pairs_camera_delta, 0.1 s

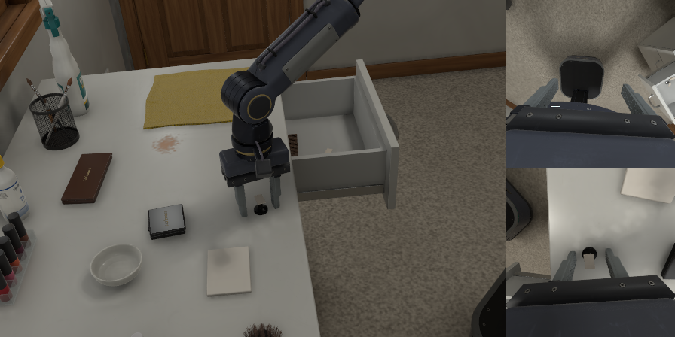R 11 65 1081, 9 80 60, -95 24 -18, 50. L 440 -110 787, 9 80 60, -73 -35 58, 110. Camera 1473, -9 -80 -60

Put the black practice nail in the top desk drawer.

R: position x=+0 y=+1 z=+0 grip=-31 | L: position x=+0 y=+0 z=+0 rotation rx=+0.0 ry=+0.0 rz=+0.1
